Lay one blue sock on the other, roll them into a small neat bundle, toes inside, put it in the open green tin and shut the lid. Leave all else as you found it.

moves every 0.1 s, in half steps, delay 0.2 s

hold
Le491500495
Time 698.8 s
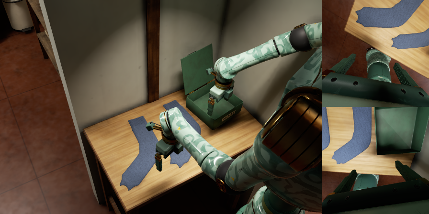C547 R561761496500600501567500574110e621665488 L509758424501600500567500574110e547688365

Le480500488
Le474500484
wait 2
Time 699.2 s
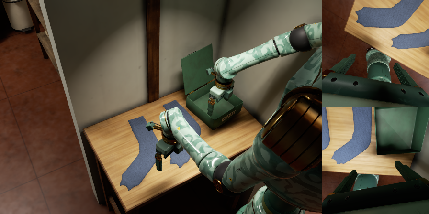C547 R561761496500600500567500574110e621665488 L509758424501600500567500574110e543688363

L502498499
R502498499
hold
hold
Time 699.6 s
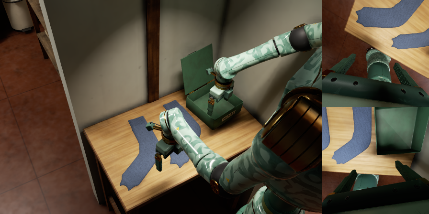C547 R561761496500600500567500574110e621665488 L509758424501600500567500574110e543688363

B501503498
B504512493
B508523486
B512534480
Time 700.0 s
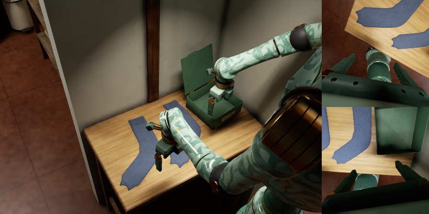C547 R561761495499600500568500574110e620665487 L508758424500600500568500573110e541688362

B515543474
B518551469
B521557465
B522561463
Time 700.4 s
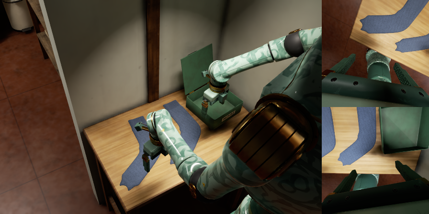C547 R552761489500600500573500569110e611665477 L494758422501600500573500568110e523688358

B523562462
B522561463
B521557465
B518551469
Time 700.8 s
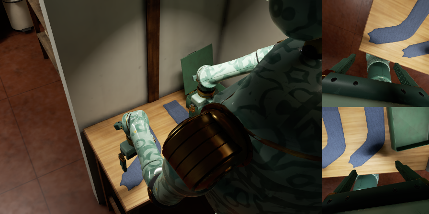C547 R539761482500600501580500560110e597665463 L474758422501600500580500560110e496688355

B515543474
B512533480
B508523486
B504512493
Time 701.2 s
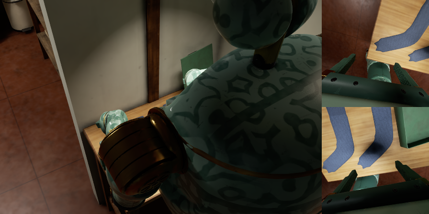C547 R529761478500600501584499554110e585665454 L460758423501600500585499553110e476688354

hold
hold
hold
hold
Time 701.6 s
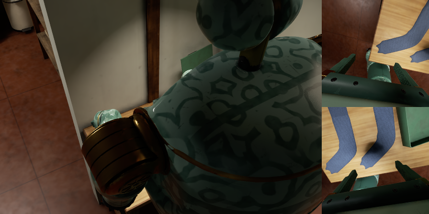C547 R528761477500600501585500553110e583665453 L458758423501600500585500552110e473688354

hold
hold
R498498507503498501500
R494494517508492503500
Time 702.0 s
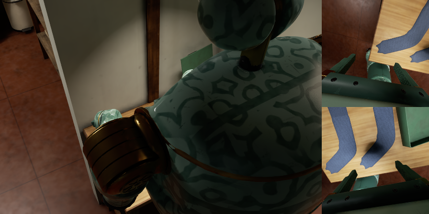C547 R528761477500600501585500553110e583665453 L458758423501600500585500552110e473688354

R485488532514486508500
R475482546521480509500
R465474559528474511500
R457464571533466513500e495480515
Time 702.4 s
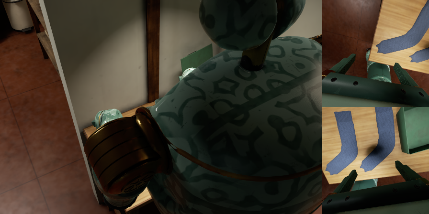C547 R525759484495599510580498560110e583664454 L458758423501600500585500552110e473688354

R448452581540458514500e497476519
R440438584545452517500e499474520
R429424582550444517500e499474520
R419410577555436515500e497470520
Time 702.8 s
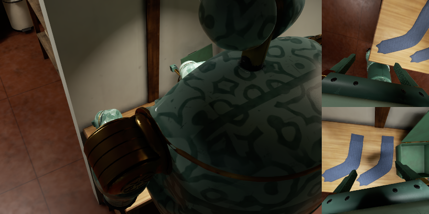C547 R514749500479592533559485579110e582660457 L458758423501600500585500552110e473688354

R412398565561428513500e497470520
R406386552566420510500e499466520
R407382530569416507500e499464520
R408380506574410501500
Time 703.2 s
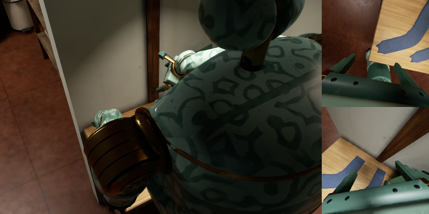C547 R496728514449570550518452586110e581653462 L458758423501600500585500552110e473688354

R415386482576406496500
R428396459577402493500
R447412441577400489500
R468432429578400485500
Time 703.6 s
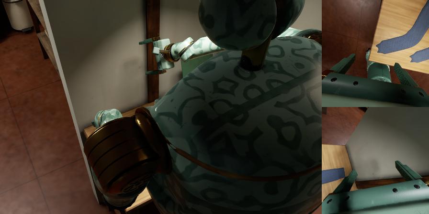C547 R478704512420547536469415542110e581644466 L458758423501600500585500552110e473688354

R488452425577398478500e501456514
R511470429576398475500
R535486441574400469500
R556496457570404466500e501448513
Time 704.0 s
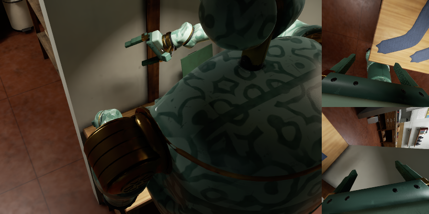C547 R474693497414551500454421460110e581634469 L458758423501600500585500552110e473688355

R574502475567406463500e502450510
R587502498561412459500e500450506
R597498518556418457500e500448504
R600490532549426455500e501454504
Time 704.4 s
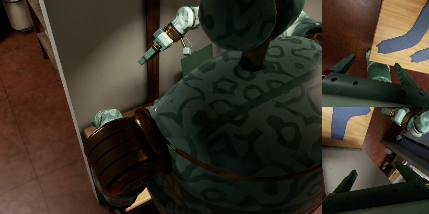C547 R488693491439577481486466407110e582623471 L458758423501600500585500552110e473688354

R602486542542434453500e501458502
R599476549536444454500e498454501
R591466550531454458500e500458500
R583464547527462459500e502466499
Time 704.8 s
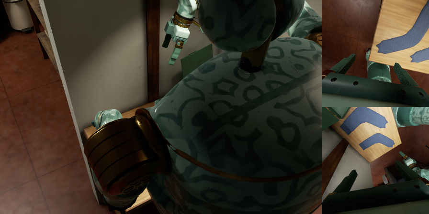C547 R509690500475596489526495404110e583614472 L458758423501600500585500552110e473688354

R573464542522468463500e499470498
R561464536515476468500e499476498
R550470528511482474500e497482499
R537474522510488481500e497482499
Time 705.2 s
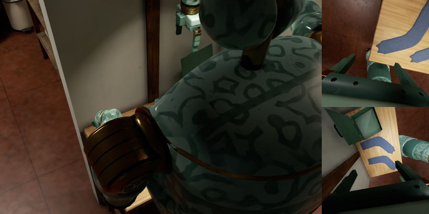C547 R525682509502600502548501412110e584608472 L458758423501600500585500552110e473688354

R525484514508492486500e497488499
R513490506e498496501
hold
hold
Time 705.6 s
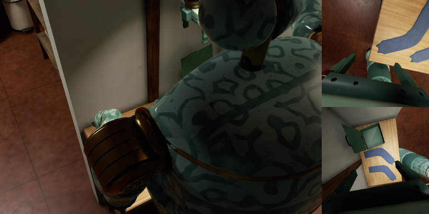C547 R530679512511599508554500416110e584605472 L458758423501600500585500552110e473688354

R500498500
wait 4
R499498498
hold
hold
hold
L501498502
L505490513502500499500
L513476534506502500500e492494514
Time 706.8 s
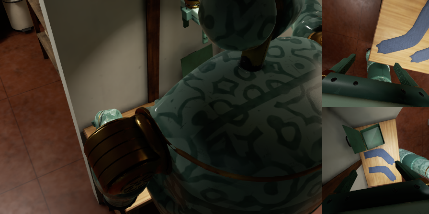C547 R530678512511599507554500416110e584605472 L458758423501600500585500552110e473688355

L522460556513504499500e485488523
L532444576515506500500e483484533
L545424594519508499500e479478545
L560412599521510498500e475472551
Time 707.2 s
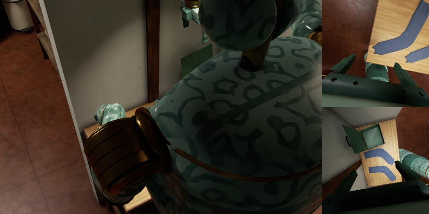C547 R530678512511599507554500416110e584605472 L461752432501600506586496550110e471686359

L574400600523512498500e471464557
L587388597522510496500e466454567
R501500497 L602376589519506488500e463442575
L612368577516500481500e465428580
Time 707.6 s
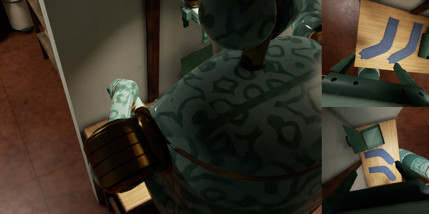C547 R530678512511599507554500416110e584605472 L475733453502598521590489543110e465678372

L614368556510492477500e465414580
L609378530501488476500e467404575
L597392505491484478500e472396571
L578410485483480483500e477390563
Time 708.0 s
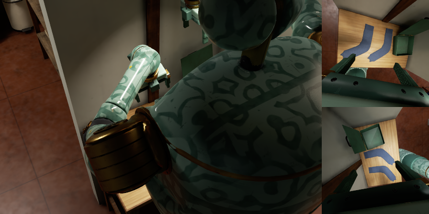C547 R530679512511599507554500416110e584605472 L498706468513594531586474543110e458661389

L557430469477474490500e482388552
L536446460475470497500e486388542
L516458457475466501500e491394532
L498466458474464506500e496402523
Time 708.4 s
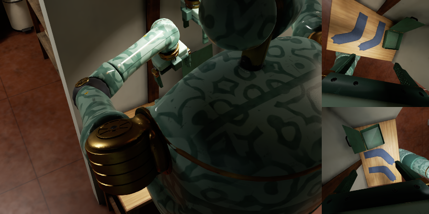C547 R530679512511599507554500416110e584605472 L513688464518596521575473560110e454638400

L487472460476462509500e503408518
L478478466478462511500e502418510
L474480472483464511500e505430507
Re500500500 L476484477487470510500e503446503
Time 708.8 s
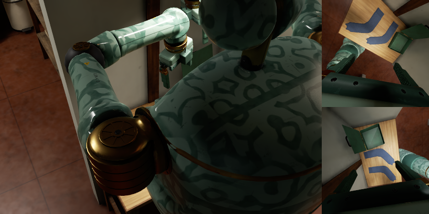C547 R530678512511599507554500416110e584605472 L512682456508599508557489581110e454618404

L483486483492478507500e505462502
L489492487495486504500e499476498
L494494496496494501500
L497500499498498501500
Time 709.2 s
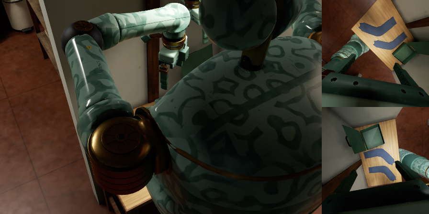C547 R530678512511599507554500416110e584605472 L508679452500600501540499592110e454609404

hold
L501498497
L501498497
R500502500 L501502497
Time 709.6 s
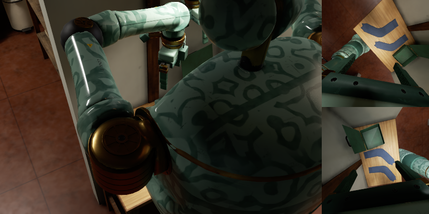C547 R530678512511599507554500416110e584605472 L507679451500600500538500592110e455609404

R500510500e498510501 L500512500e503506501
R499522498e498522501 L500522500e503514501
R501532497e498532501 L500532500e503524501
R502540499e500542500 L501540497e503534501
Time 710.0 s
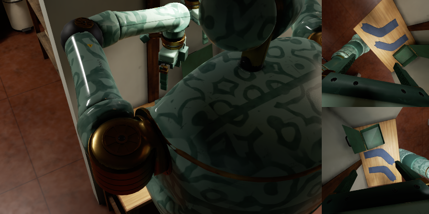C547 R530680512511599507554500416110e584607472 L507681451500600500539500592110e455611404

R500548500e498550501 L499548498e503540501
R499556498e496554501 L500556500e503546501
R499554498e498552501 L500554500e503546501
R499550498e498550501 L499550498e501544502
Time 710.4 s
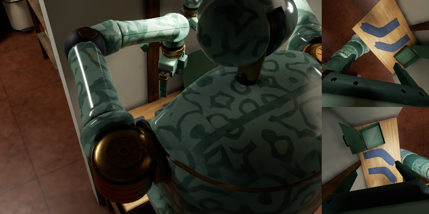C547 R530690512511599507554500416110e584618472 L507690451500600500538500592110e455619404

R502544499e501546502 L499544498e501542502
R502544499e501546502 L501544497e501542502
R500546500e499546503 L502546499e501544502
R499544498e499544503 L500544500e501542502
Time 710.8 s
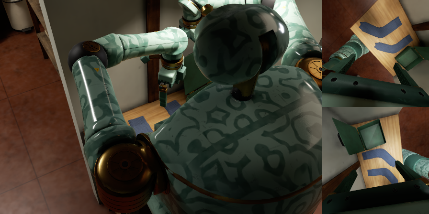C547 R530701512511599507554500416110e584628472 L507701451500600500538500592110e455628404

R499542498e501544502 L500542500e499540503
R502538499e501542502 L499540498e499538503
R502542499e499544503 L499542498e499540503
R502544499e499546503 L499544498e499542503
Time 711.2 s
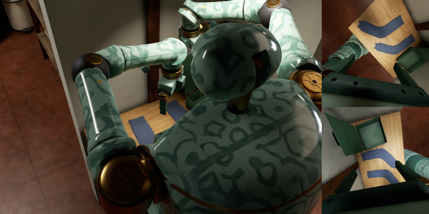C547 R530710512511599507554500416110e584637473 L508711451500600500538500592110e455637405

R499546498e499546503 L500544500e499542503
R499546498e500546504 L500546500e500542504
R499540498e500542504 L501540497e499536503
R502538499e501540504 L501538497e500534504
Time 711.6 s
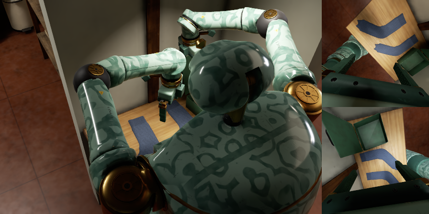C547 R530720512511599507554500416110e584647473 L507720451500600500538500592110e455646405

R501536497e501538504 L499536498e499532503
R499534498e501538504 L500534500e500534504
R499530498e501536504 L500530500e499530503
R500522500e501528504 L502522499e501522504
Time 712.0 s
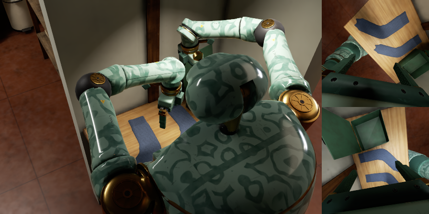C547 R530728512511599508554500416110e585655474 L507729451500600500538500592110e455653406

R502510499e501518504 L501512497e501510502
Re501508502
hold
L500500500
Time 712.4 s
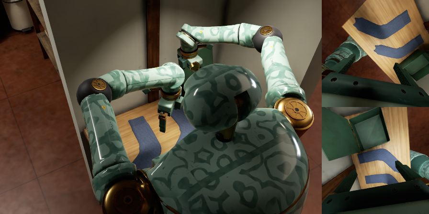C547 R530732512511599507554500416110e586659474 L507733451500600500538500592110e455656406

hold
hold
R500502500 L499502498
R499510498e496508501 L499510498e501508502
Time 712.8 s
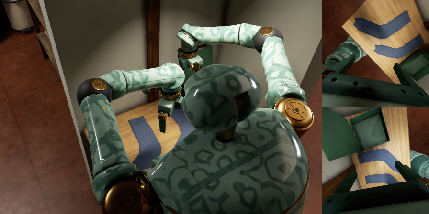C547 R530732512511599507554500416110e586659474 L507733451500600500538500592110e455656407

R499522498e499520503 L500522500e501516502
R500532500499500498500e500532504 L500532500e501526504
R503542501e502542506 L500540500e498536505
R500548500e503548507 L500548500e498544507
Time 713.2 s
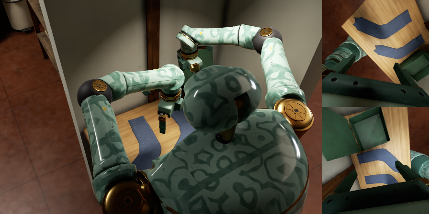C547 R530736512512599507554500416110e585663475 L507736451500600500538500592110e455659407

R499556498e503552507 L501556497e497548508
R499556498e501552508 L501556497e497548510
R500550500e503548507 L500550500e497546508
R500542500e503544507 L500544500e497540508
